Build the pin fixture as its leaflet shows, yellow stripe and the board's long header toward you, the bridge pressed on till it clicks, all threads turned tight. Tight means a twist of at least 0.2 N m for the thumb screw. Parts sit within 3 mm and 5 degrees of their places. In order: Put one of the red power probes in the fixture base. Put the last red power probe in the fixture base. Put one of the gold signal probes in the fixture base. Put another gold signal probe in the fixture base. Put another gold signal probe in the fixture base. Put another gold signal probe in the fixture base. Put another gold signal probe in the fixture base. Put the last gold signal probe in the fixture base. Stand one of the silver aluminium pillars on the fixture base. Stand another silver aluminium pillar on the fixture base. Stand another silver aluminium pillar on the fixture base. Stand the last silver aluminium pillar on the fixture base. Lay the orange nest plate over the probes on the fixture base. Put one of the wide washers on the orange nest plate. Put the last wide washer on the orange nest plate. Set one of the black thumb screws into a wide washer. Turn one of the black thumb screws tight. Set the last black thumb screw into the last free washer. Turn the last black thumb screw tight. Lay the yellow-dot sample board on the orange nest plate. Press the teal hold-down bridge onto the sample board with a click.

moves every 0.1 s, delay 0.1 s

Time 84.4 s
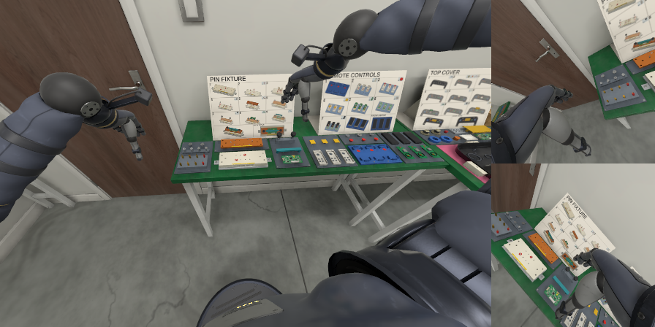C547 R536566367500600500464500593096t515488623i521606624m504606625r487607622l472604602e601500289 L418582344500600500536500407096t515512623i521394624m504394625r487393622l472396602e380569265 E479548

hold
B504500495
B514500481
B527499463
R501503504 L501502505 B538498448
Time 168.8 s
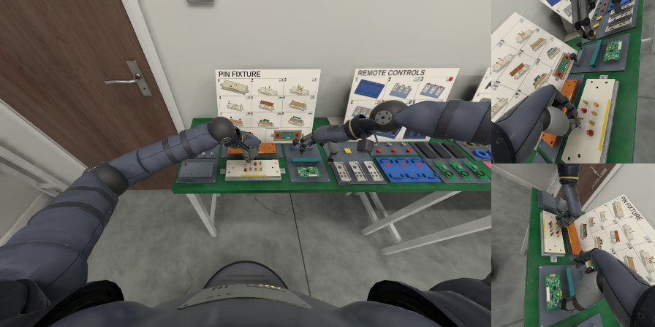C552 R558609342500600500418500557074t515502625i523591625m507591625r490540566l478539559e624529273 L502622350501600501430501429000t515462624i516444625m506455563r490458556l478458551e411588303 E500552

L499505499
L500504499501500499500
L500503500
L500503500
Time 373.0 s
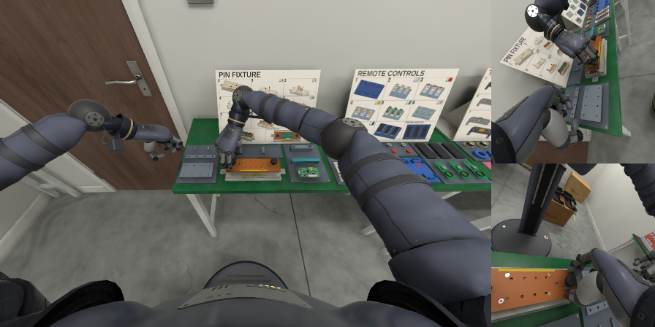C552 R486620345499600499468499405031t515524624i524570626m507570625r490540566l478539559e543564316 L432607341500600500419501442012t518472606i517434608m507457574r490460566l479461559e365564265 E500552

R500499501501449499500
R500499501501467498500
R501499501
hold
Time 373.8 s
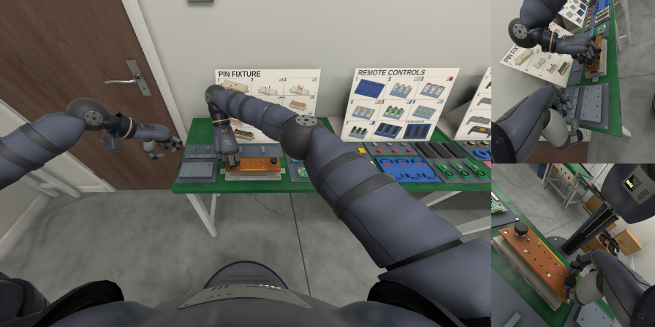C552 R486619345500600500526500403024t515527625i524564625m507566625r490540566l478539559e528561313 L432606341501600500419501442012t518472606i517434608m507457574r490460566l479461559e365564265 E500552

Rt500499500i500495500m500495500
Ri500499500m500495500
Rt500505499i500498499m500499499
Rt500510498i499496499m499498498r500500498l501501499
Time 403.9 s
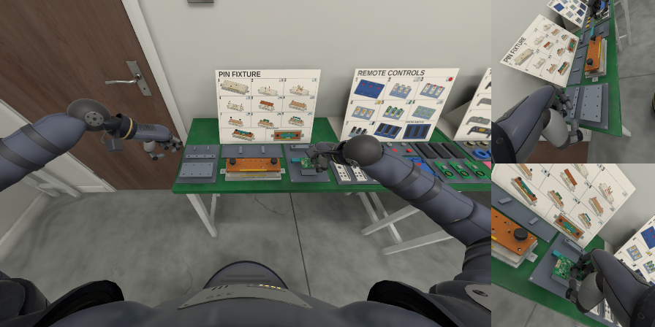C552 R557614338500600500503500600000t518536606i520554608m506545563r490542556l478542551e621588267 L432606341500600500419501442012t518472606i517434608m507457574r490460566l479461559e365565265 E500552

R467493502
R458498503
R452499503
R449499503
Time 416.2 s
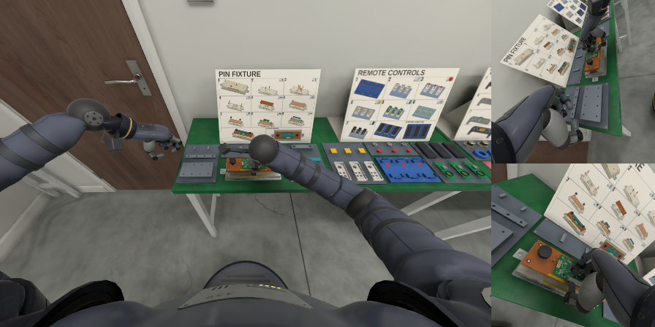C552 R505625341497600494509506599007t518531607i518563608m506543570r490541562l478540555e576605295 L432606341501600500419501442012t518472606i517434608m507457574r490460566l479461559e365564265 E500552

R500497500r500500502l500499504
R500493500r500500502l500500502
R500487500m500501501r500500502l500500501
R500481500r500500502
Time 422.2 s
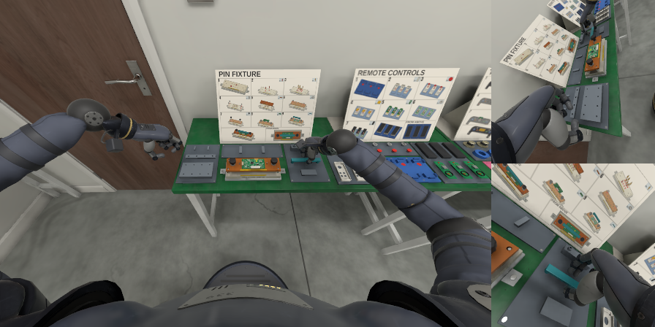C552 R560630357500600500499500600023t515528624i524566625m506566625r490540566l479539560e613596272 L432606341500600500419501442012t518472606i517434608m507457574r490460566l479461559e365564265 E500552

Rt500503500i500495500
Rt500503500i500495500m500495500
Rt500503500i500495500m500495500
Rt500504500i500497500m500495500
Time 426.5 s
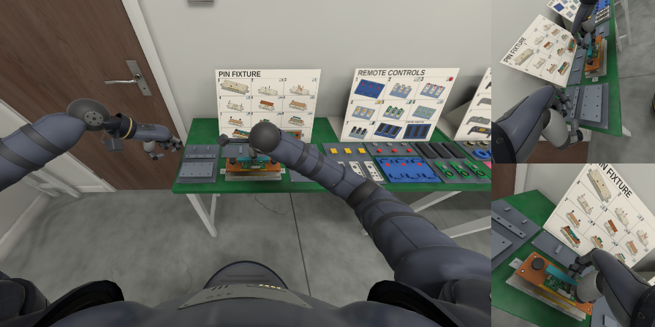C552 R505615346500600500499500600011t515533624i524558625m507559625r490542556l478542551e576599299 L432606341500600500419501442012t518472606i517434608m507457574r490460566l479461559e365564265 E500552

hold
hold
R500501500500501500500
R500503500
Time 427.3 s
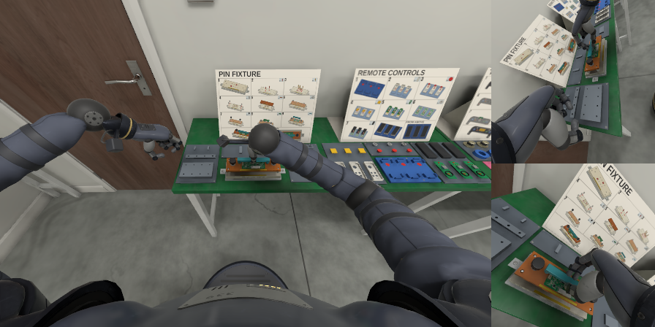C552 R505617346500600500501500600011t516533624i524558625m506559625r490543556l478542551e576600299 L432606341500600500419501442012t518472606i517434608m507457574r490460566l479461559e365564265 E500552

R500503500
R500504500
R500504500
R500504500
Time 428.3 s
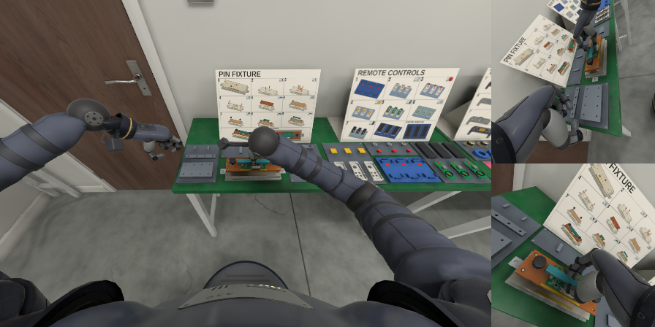C552 R505619346500600501501499600010t516533624i524558625m507558624r490543556l478542551e576601298 L432606341501600500419501442012t518472606i517434608m507457574r490460566l479461559e365564265 E500552

R500510500m497483491
R500512500
R500514500
R500516500
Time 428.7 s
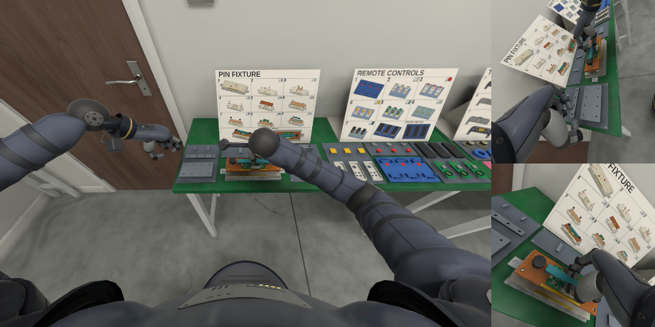C552 R505619347500600502501498600010t516533624i525557625m510558624r490543556l478542551e576602298 L432606342500600501419501442012t518472606i517434608m507457574r490460566l479461559e365565266 E500552

R500517500
hold
Rt504537482m496485493
R500512500
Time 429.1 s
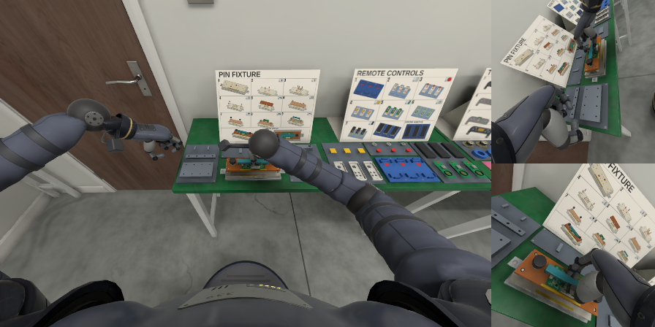C552 R505620347499600502501498600010t516532624i525556625m510557623r490543556l478542551e577602298 L432606342500600501419501442012t518472606i517434608m507457574r490460566l479461559e365565266 E500552

R500508499
R500505499
R499501500
R499498500
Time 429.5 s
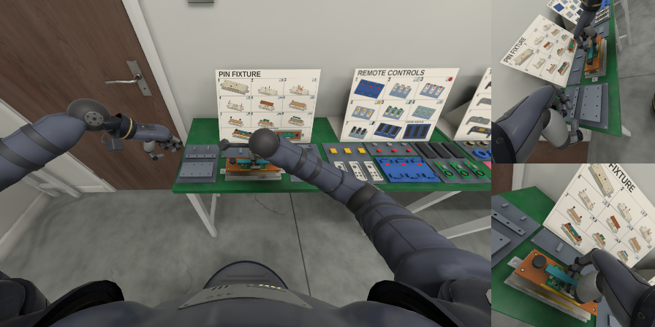C552 R505619346500600501501499600010t516532624i525557625m510557623r490543556l478542551e576601298 L432606341500600500419501442012t518472606i517434608m507457574r490460566l479461559e365564265 E500552

R499495499
R499495499
hold
hold
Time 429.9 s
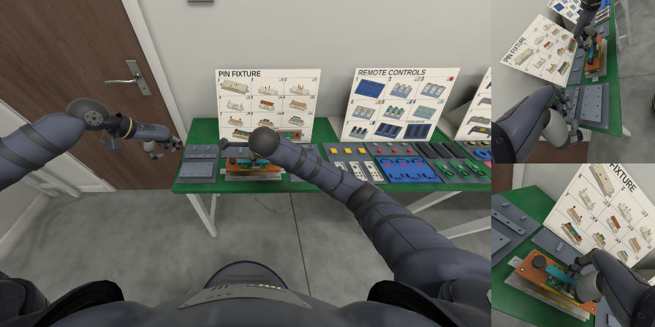C552 R505619346500600500501500600010t516532624i525557625m510557624r490543556l478542551e576601298 L432606341500600500419501442012t518472606i517434608m507457574r490460566l479461559e365564265 E500552

Rt502529488i496486494m496487493
Rt501510497i499495498m498496498
Rt500499500i500501500m500501500
Rt500498500i501502500m501502500
Rt500497500i500503500m501503500
Rt500496500i500504500m501504500
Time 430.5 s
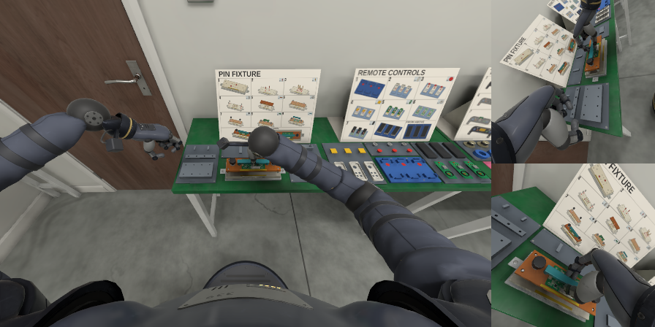C552 R505618346500600501501499600015t516530624i525559625m510560624r490543556l478542551e576601298 L432606341501600500419501442012t518472606i517434608m507457574r490460566l479461559e365564265 E500552

Rt500492500i499511500m499510500r500498504l500498504
Rt499494500m498509501r500499503l500499503
R501501500t499497500m497506501r500498506l501498506
Rm497502501l501500503
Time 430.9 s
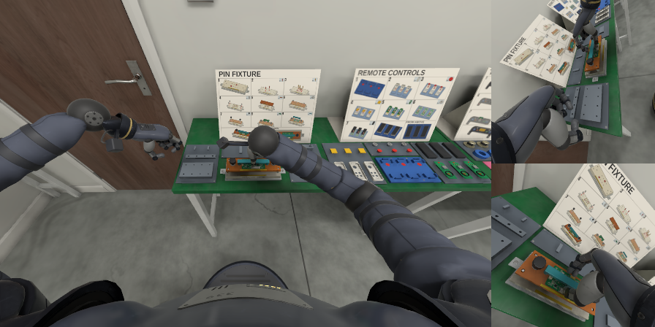C552 R505618346500600500501500600031t516523624i524569625m509569625r490541559l478540554e576601298 L432606341500600500419501442012t518472606i517434608m507457574r490460566l479461559e365564265 E500552

R500499500m498501500l500500503
R500495500r500500502l500500502
R501490500r500500502
R503481499500497500500r500500502e503489507
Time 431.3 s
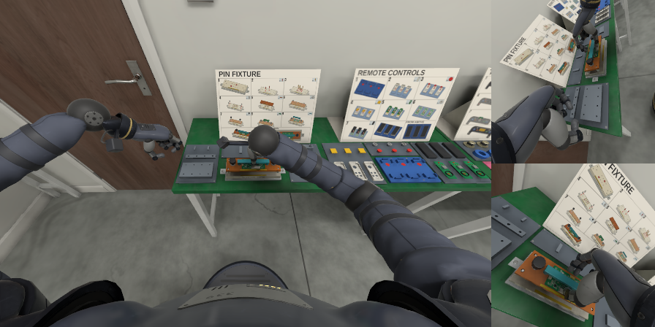C552 R505617346500600500501500600032t515523624i524570625m507570625r490540563l478540558e576600299 L432606341500600500419501442012t518472606i517434608m507457574r490460566l479461559e365564265 E500552

R506475498500494500500i499500500r500500502l501500501
R517474497500492500500r500500502
R530477494500491500500
R542484492500489500500
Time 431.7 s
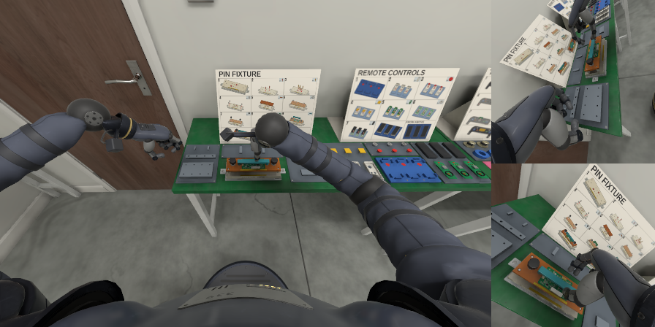C552 R512605345500600501490499599032t515523624i523570625m507570625r490540566l479540559e583595299 L432606341501600500419501442012t518472606i517434608m507457574r490460566l479461559e365564265 E500552

R549492490499488500500
R552495489499488500500
R552495489500488500500
R550495490500488500500
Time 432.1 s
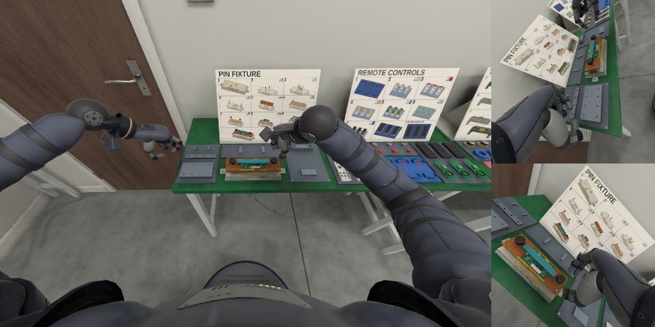C552 R534602340500600501472500596032t515523624i523570625m507570625r490540566l479540559e605592286 L432606341501600500419501442012t518472606i517434608m507457574r490460566l479461559e365564265 E500552

R547495491499488500500
R540496492499489500500
R531497494500489500500
R521498496500490500500 L500500500
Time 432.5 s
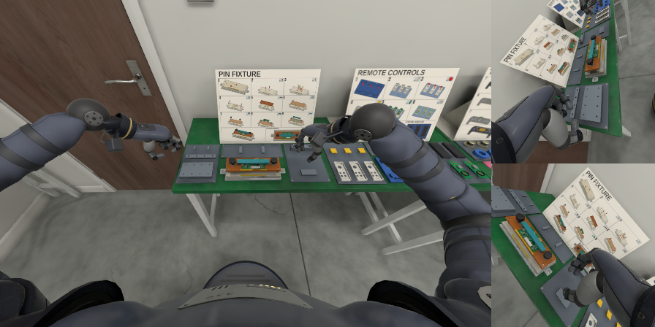C552 R550601337500600500458500591032t515523624i523570625m507570625r490540566l479540559e620585271 L432606341501600500419501442012t518472606i517434608m507457574r490460566l479461559e365564265 E500552

R514499498500492500500
R507500499
hold
hold
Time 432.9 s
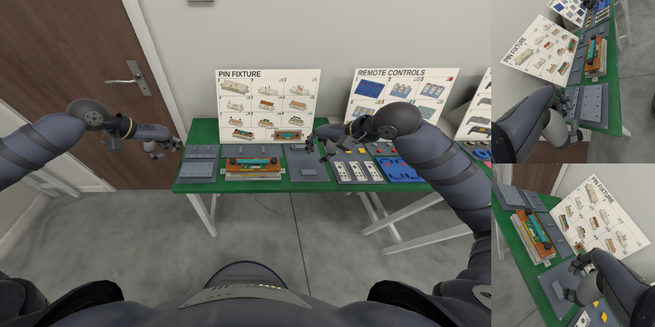C552 R555600336500600500449500586032t515523624i523570625m507570625r490540566l479540559e623583267 L432606341500600500419501442012t518472606i517434608m507457574r490460566l479461559e365564265 E500552

hold
hold
hold
hold
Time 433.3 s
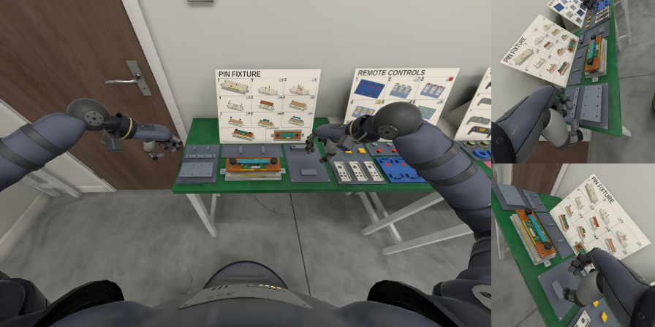C552 R555600336500600500450500586032t515523624i523570625m507570625r490540566l479540559e623583267 L432606341500600500419501442012t518472606i517434608m507457574r490460566l479461559e365564265 E500552

hold
hold
hold
hold
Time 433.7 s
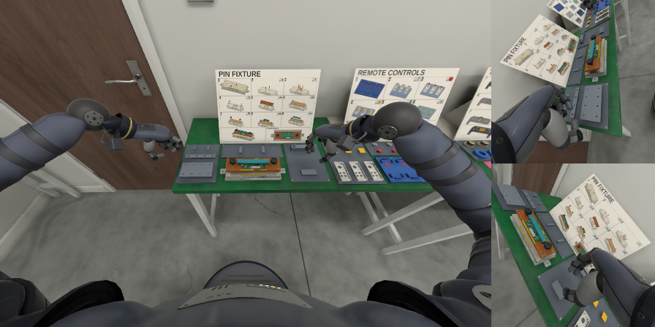C552 R555600336500600500450500586032t515523624i523570625m507570625r490540566l479540559e623583267 L432606341500600500419501442012t518472606i517434608m507457574r490460566l479461559e365564265 E500552

done
